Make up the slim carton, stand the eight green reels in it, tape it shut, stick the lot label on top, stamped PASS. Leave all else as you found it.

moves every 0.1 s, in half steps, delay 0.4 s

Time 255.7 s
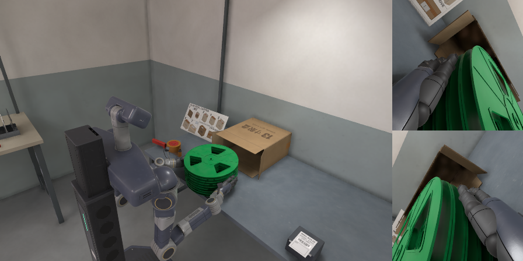C527 R543719534473498596595517527030t554604575i527643597m505654602r482645597l459625583e472737431 L509719572593498464464483408030t556396574i527356597m504345599r481354596l458375582e400737510

Ri499500501m500501498r501496504 Lm500500499l505507508 B501500500
Lt501502502m500500499r502505506 B509500500
Rr500497503 Lt500501502m500501500r502505505l505507509 B523500500
Ri499497503l506492509 Lm500500499l505508509 B536500500
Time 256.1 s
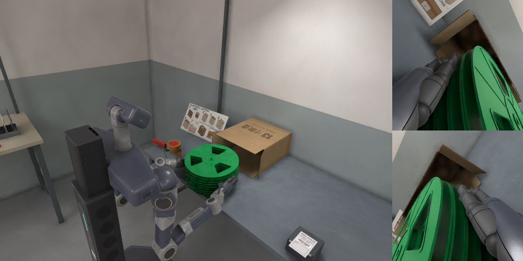C527 R544719534473498596595517527029t555604575i527643598m504652603r483646597l459623584e472737431 L509719572593498464465483408031t557397575i527356597m504345601r482356597l459376583e400737510

Ri499496504 Lt500501501m500501500l505508509 B541500500
Ri499497503 L520494475499512498500t499500501m500499498r501504504 B535500500
Rt501499501i499500499r499498502 Lr501502503l505508509 B522500500
Lm500499497
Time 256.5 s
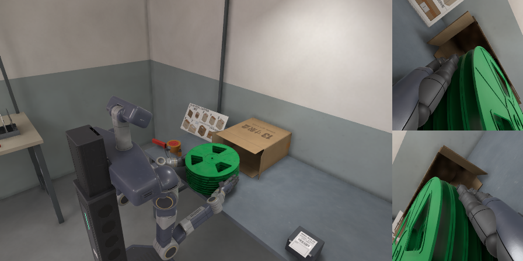C527 R546718537473498596595517527030t556604575i527643597m504653602r483644598l460623584e476737434 L511718575594498465465484408031t557397575i527356597m504347602r483356598l460376584e403737513

Ri500501499l505491510 Lm500499497
Lt500501501m500499497r501503503
Rt500499501 Lm500499496r501503503l505508509
Lt499500501m500498495
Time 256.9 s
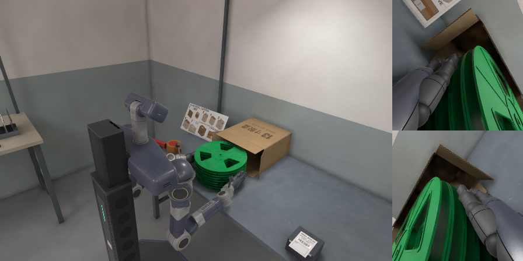C527 R559720548473499596595518527030t556603575i526643597m504653601r483644598l460624584e487737445 L524720586593499464465482408030t557397575i527356597m505347603r483356598l460376584e415737523

Rr499499502 Lm500497494
Rt500499502 L514488472m499500500r501502503
Rt502499501 Lm500502504r501502503
Rr499497504l506490511 Lt500501501l505509510
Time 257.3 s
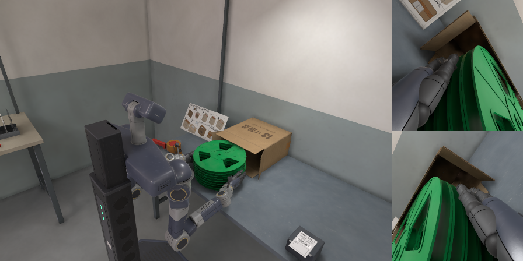C527 R557719547473499596595517527030t555604574i526644597m504653601r483644598l460624583e486737444 L523719585593499464465483408030t556396574i527356597m505346602r483356598l460376584e414737523

Rt501499501r499496505l506490511 Lm500501502r501502502
R477490520r499495505 L518490474t499501501r501503503l505510510
R481490524r499494506l505490510 L524490478r500502502
R492490532r500495504 L533490486t499501502r500503504l505511511
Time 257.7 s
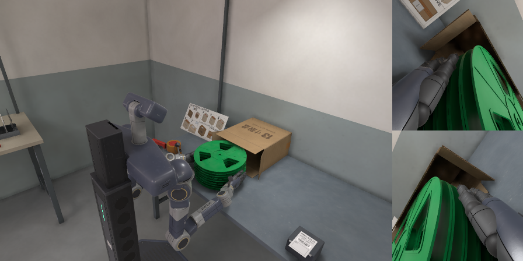C527 R558719547473499596595517527030t555604575i526644597m504653601r482646596l460624584e487737444 L523719585593499464465483408030t556396574i527356597m504346600r483354597l460375583e414737523

R503490539504490503500r499499501 L545490496t500501502r500504504l505511511
R510490547l506489510 L551492502t499500502r500503503l505511511
R515490551r499499501 L555492504499510498500t500501502r500504504l505511511
R515490551503490501500r499499501 L557490505l505511511
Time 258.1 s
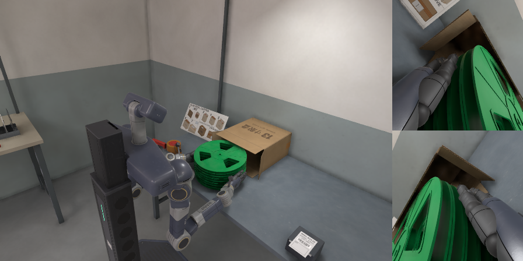C527 R559719548473499596595517527030t555604575i526644597m504653601r482644599l460623585e490737444 L524719586593499464464483408030t555396574i527356597m504347602r483354597l460376584e414737527

R516490550r499499500 L557490505498510496500r500503503
R514490550 L556490506
R512490551r498499501 L555488504t499500502r500502502
R510490552504492503500r498498502 L554488502499508498500r500502502l506511510
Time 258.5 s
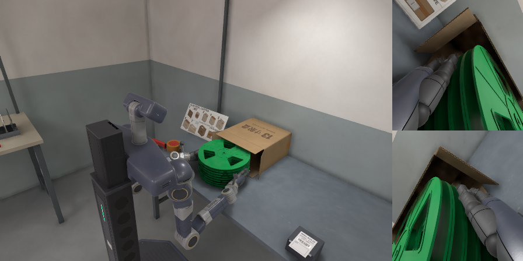C527 R567720554473499596595518527030t556604574i526644597m504653601r483644598l460622586e502736446 L532720593593500464464483408030t555396574i527356597m504347602r483356598l460377585e416736541

R509490550t500499501 L551488502t500500501
R505490547l506491510 L548488501t500501501l506511511
R505488547503490501500t499500501r498498502 L547488502r500503503l506511511
R501490543501490502500t501499501 L542490497498510496500e531476540
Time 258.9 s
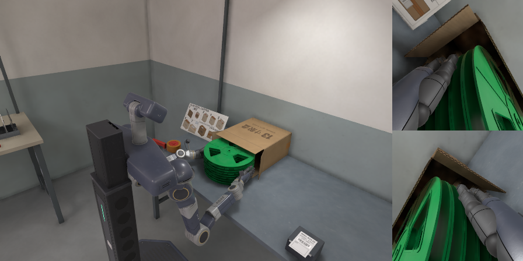C527 R576720561472499596595518527030t556604574i526644597m504653601r483644598l460622585e513733450 L541720600593499463464482409030t555396575i527356597m504347602r483356598l460378585e421732552

R493494538501492502500t500499501 L535492490496510497500r499502502l506510510
R488496527500492504500t498500501l506489512 L525494484496508500500t499499499
R484494516t499500501 L514492481
R486492503502492504500r499499502l506489511 L503490485496508497500t502500499
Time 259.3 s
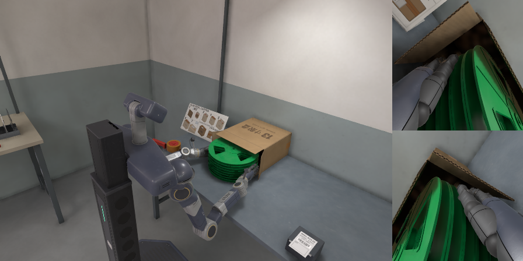C527 R583721568472500596594519527030t555604574i526644597m504653601r482644598l460623584e521729454 L548721606593500463464482409030t556397575i527356597m504347602r483356598l460378585e426728560

R493490492502492504500t498500500r498499502 L492488493495508498500
R497488481t500501500r498500501l505492508 L480486497t500500499r498501502
R494486469502496504500t501500499m500499501r497503498l504492506e498504480 L466486496t501500500r497500500l504507507
R487484455l504495504 L455486488t500500501r497499499l504503503
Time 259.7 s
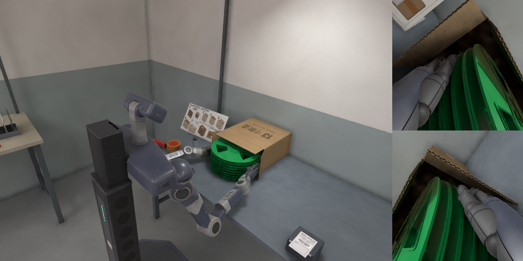C527 R585722570472501596594521527030t555604575i526644597m504653601r483643599l461623586e523728455 L550722608593501463464480409029t554396574i527356597m504347602r484356598l461378586e427726563

R474484444m500501500r500502498l504498501 L445484478r499498498
R470486446t501500500i501500499r501500499l504501499 L444484474502500499500t499500500r501498498l504498498
R476488461i501500500r501500499l505503498 L460492477l501496496
R487492477r501501499l505503498 L480500484r501499499l496493493
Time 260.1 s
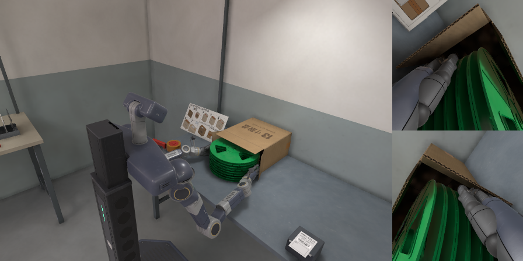C527 R585722565469501595592524530029t554604575i526644597m504653602r481644599l461614594e521730451 L545722608592500460461477411030t556396574i527356597m504347602r482358600l461386594e423729560

R497494490l506504497 Ll495493493
Rl505502498
Rl497505495
Rl495504495 L498500501
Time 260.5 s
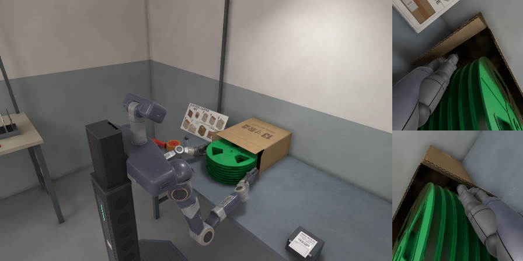C527 R579721556469500595592525530030t556604574i527644597m504654602r482644599l460615593e514733447 L536720604592500460461477411030t555396574i527356597m504347602r482356598l465384592e418732553

hold
hold
Rl499501499
L499498498
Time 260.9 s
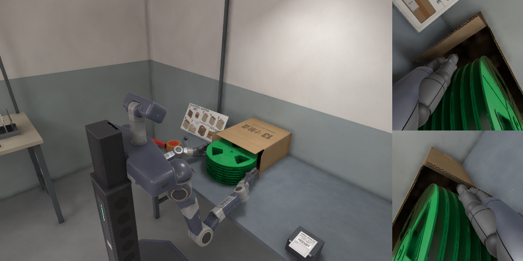C527 R579720555469500595593523530030t556604574i527644597m504654602r482645598l465620589e513733447 L535720603592500460461477411030t555396574i527356597m504347602r482355597l460377585e418732552

R501500497
hold
R499500498 L501500497
hold
L499498498
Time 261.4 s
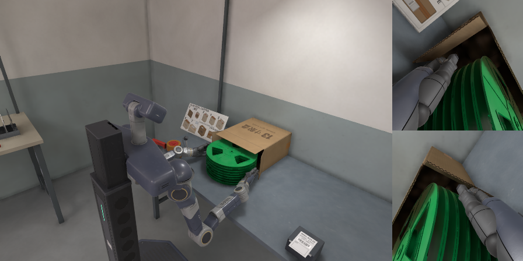C527 R579720555469500595592523530030t556604574i527644597m504654602r482645598l460623585e513733447 L535720603592500460461477411030t555396574i527356597m504347602r482355597l460377585e418732552

hold
R497498504 L500498500
R497498511 L504500503
R494500519 L507500505
R493500524 L511500503501498502500
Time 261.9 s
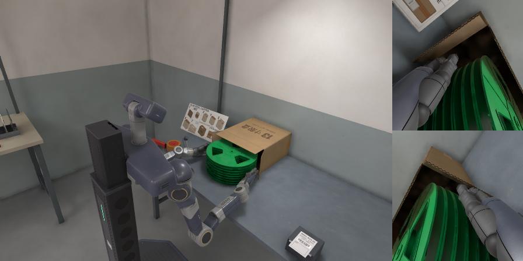C527 R579721555469500595593523530030t556604574i527644597m504654602r482645598l460623585e513733447 L535720603592500460461477411030t555396574i527356597m504347602r482355597l460377585e418732552

R488500525 L512502498
R485500522500498500500 L513502491
R483498519r500497503l501498503 L511500487
R483498514l501498503 L506498490e498496505
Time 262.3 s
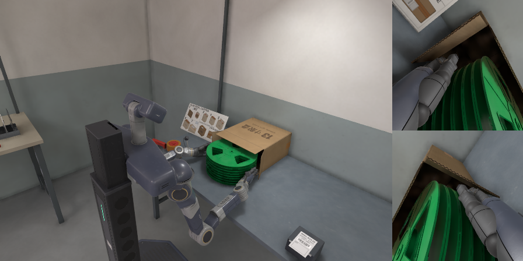C527 R578721559469500595593523530030t556604574i527644597m504654602r482645598l460624584e515733448 L537721604592501460461477411030t555396574i527356597m504347602r482355597l460377585e419732554

R489496501r500497502l501497504 L493498499
R497494486r500500499 L479496512
R501492470r500500499l501497504 L465496510
R498492455r500501499l502497504 L454494503
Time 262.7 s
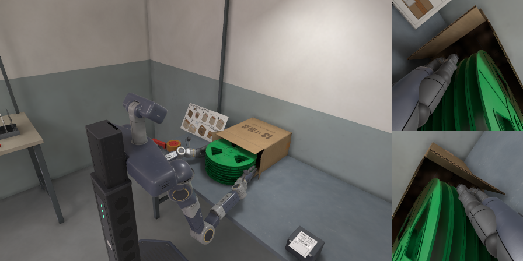C527 R577721561470501595593523529030t556604574i527644597m504654602r483646597l459625582e515732449 L540721602592501460462477411030t555396574i527356597m504347602r482355597l460377585e420731554

R478496444l501498502 L444494481
R458496436l500500499 L435494461
R443496433499498498500l499502498 L430496447500502500500
R436498433496498497500 L429498441502504504500
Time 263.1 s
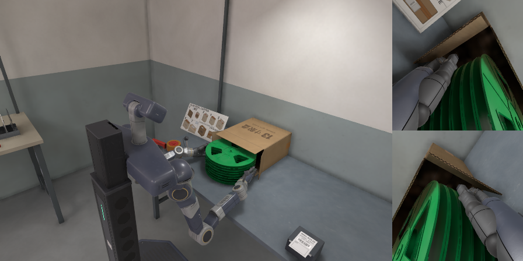C527 R577720556468501595592523531030t556604574i527644597m504654602r482645597l460622586e512733447 L533721604592501461462477410030t555396574i527356597m504347602r482355597l460377585e416732551

R439504440490492490500 L436502442510510510500
R444508448480484481500l500500499 L446506448520516519500
R451512456469476473500l500501498 L454512454530522529500
R455516463461472467500 L461516458537528534500
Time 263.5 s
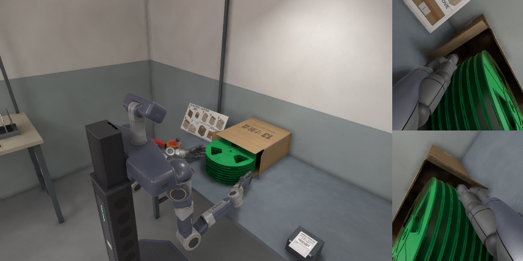C527 R566720542468502595593523530030t556604574i527644597m504654602r482645597l460623585e494737444 L518720594592502460462477411030t555396574i527356597m504347602r482355597l460377585e413737532

R457518467459470463500l500501498 L463518458539532538500
R457518467459470463500 L463518458539530538500
R455518468460470465500 L465518458539530538500
R454518470460470465500 L466518455539532538500
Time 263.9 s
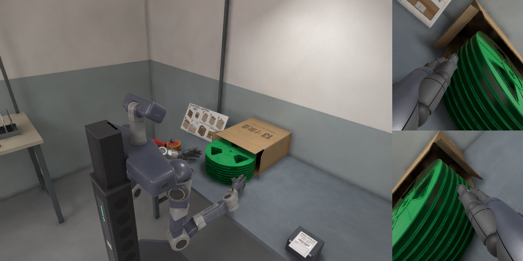C527 R554724532457529586590513540030t556604574i527644597m504654602r482645597l460622586e487737445 L507724583582529450452487413030t555396574i527356597m504347602r482355597l460377585e414737524

R457516476462468464500l499502498 L472516458538532536500
R459514479465466465500 L477514462537534534500
R464512484466464464500l500502497 L482512464538536532500e489498538
R464512488466462464500l500502498e537498493 L485512465537536530500e488496541
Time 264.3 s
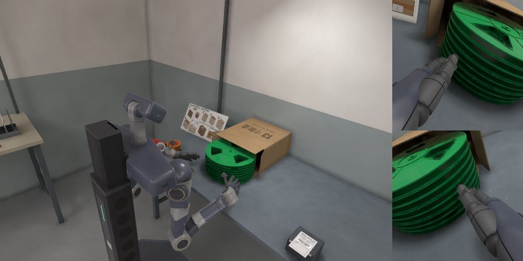C527 R544730524454564561582505557030t556604574i527644597m504654602r482645597l461621588e489737444 L498729574557564449436495424030t555396574i527356597m504347602r482355597l460377585e414737526

R465512490467462465500l500501499 L485512465537538530500
R467512491467464465500l500499500 L488512466537538530500
R470510499471466468500l500499500 L495510471535534526500
R476510506473470472500l500499500 L505510477531530524500
